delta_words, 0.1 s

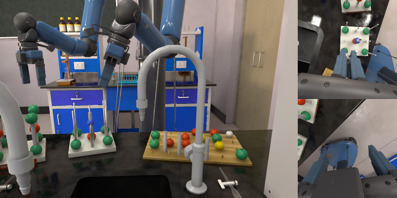R -463 133 846, 0 100 0, -86 0 50, 94. L -143 110 659, -37 93 -6, -16 0 99, 11. Base. Camera 1135, 0 24 97, 100 1 0

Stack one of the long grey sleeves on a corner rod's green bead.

R right 0 L right 1 down 16 tipaway 0 close 3 B500500500
